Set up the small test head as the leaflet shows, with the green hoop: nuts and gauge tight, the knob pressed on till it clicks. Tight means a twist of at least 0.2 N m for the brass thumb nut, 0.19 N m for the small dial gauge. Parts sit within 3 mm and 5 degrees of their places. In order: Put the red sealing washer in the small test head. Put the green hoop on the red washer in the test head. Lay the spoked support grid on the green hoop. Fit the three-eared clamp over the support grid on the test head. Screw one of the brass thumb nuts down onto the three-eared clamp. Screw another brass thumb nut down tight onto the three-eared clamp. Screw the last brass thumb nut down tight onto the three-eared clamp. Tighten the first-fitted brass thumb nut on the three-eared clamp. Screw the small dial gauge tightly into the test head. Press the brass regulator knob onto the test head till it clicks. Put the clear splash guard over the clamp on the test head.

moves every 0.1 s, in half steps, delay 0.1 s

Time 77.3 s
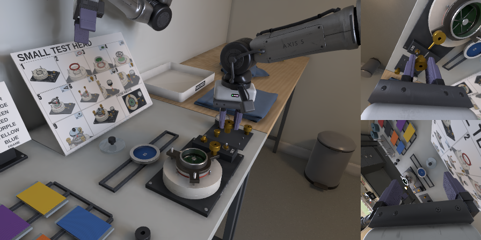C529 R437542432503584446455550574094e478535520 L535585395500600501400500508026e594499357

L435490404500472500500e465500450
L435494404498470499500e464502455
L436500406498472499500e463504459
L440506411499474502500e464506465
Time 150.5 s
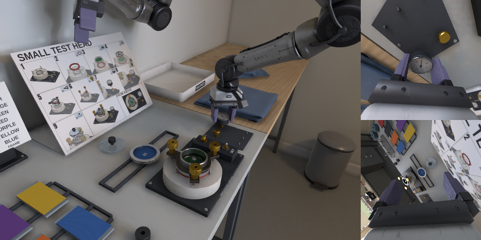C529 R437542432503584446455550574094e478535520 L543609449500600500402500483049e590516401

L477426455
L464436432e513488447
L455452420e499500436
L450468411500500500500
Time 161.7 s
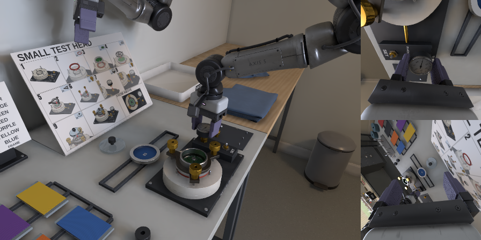C529 R437542432503584446455550574094e478535520 L524600413500600500422500563049e588516380

L499500502500620500500e428516400
L499500502500618500500
L499500502500618500500
L497500500500618500500
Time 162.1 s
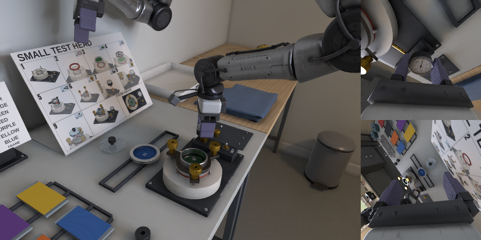C529 R437542432503584446455550574094e478535520 L524601413500600500507500600049e574520359

L497500500500620500500
L497500500500620500500
L497500500500618500500
L497500500500618500500
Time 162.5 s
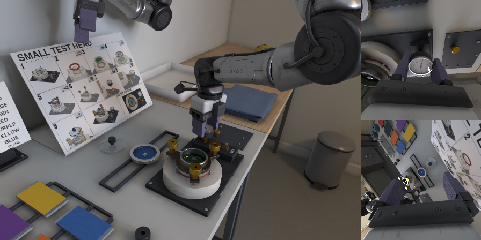C529 R437542432503584446455550574094e478535520 L524601413500600500580500560049e559521347

L497500500500618500500
L497500500500618500500
L496500502500618500500
L496500502500618500500
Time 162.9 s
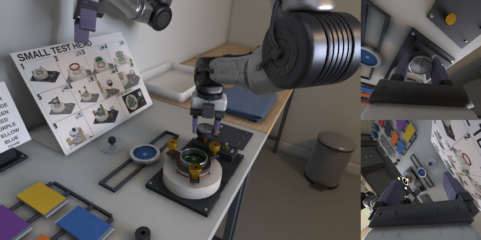C529 R437542432503584446455550574094e478535520 L524601413500600500598500480049e544522341

L496500502500618500500
L496500502500620500500e423502491
L496500502500618500500
L496500502500618500500
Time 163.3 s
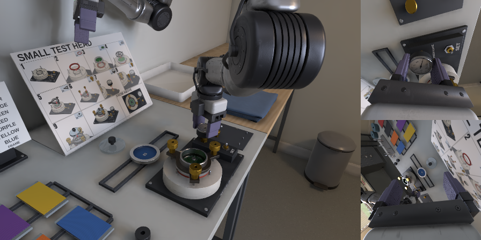C529 R437542432503584446455550574094e478535520 L524601413500600500550500413049e530523338

L496500502500618500500
L496500502500618500500
L498500503500620500500
L498500503500618500500
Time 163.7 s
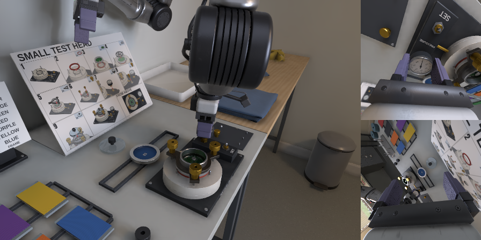C529 R437542432503584446455550574094e477535519 L524601413500600500468500405049e515522339

L498500503500618500500
L498500503500618500500
L498500503500612500510
L498500503500572500506
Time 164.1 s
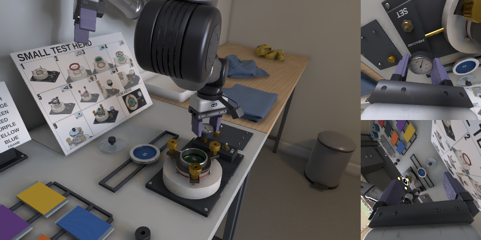C529 R437542432503584446455550574094e477535519 L524601413500600500407500462049e499522343

L498500503500528500500
hold
hold
hold
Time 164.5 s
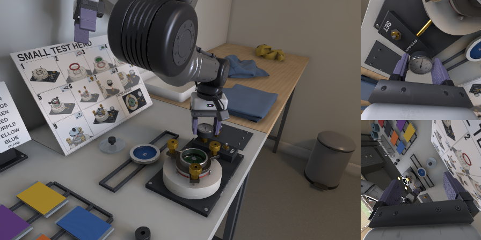C529 R437542432503584446455550574094e477535519 L524601413500600500400500493055e492521346

L500500500500492500500
L500500500500452500500
L500500500500410500500
L503500500500388500500
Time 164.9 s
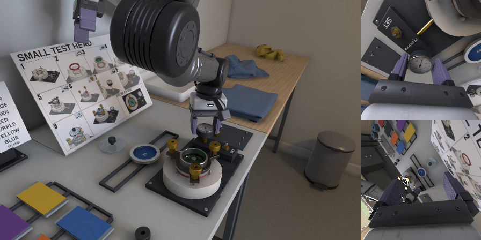C529 R437542432503584446455550574094e478535519 L523601414500600500402500480055e494521345

L500500500502382501500
L498500499502382501500
L501500498500384500500
L500500500500384500500
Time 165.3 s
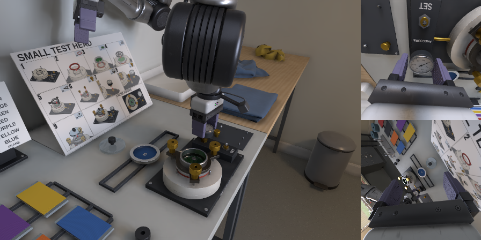C529 R437542432504584446455550574094e477535520 L523601414500600500449500414055e511522339

L500500500500384500500
L498500499499384502500
L500500500499384502500
L500500500500382500500
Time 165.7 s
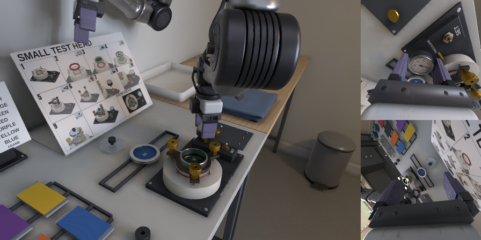C529 R437542432504584446455550574094e477535520 L523601413500600500531500405055e526523338

L501500498500382500500
L500500500500384500500
L502500501499384502500
L500500500499382502500
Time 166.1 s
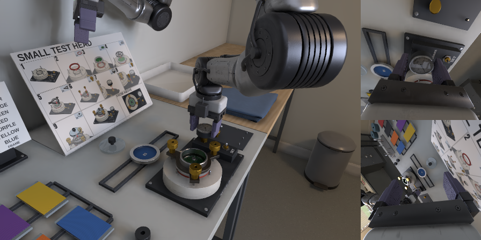C529 R437542432504584446455550574094e477535519 L523601413500600500592500461055e541523340

L500500500500384500500e563496523
L500500500502384501500
L499500502500384503500
L503500502500382500500
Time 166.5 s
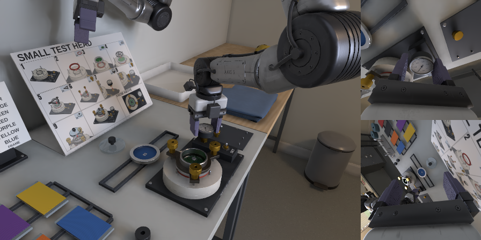C529 R437542432503584446455550574094e478535520 L523601413500600500590500543055e555522345

L502500501500382500500
L500500500500384500500
L500500500500384500500
L500500500500384500500e568488575
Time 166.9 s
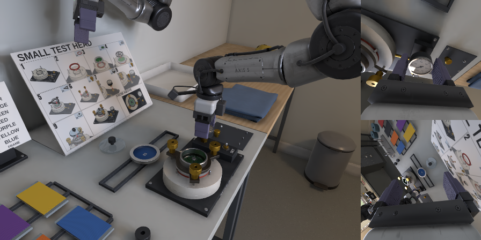C529 R437542432504584446455550574094e478535520 L524601413500600500527500596055e571520356

L502500501500384500500
L500500503499384502500
L500500503499382502500e555484608
L499500502500384500500
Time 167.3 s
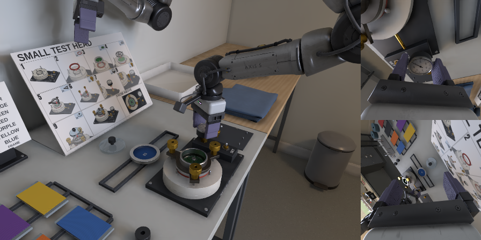C529 R437542432504584446455550574094e478535520 L524601413500600500445500584055e585517374

L498498499500384500500
L499498502500384500500
L500500503500390500485e510480624
L499500502499430502500
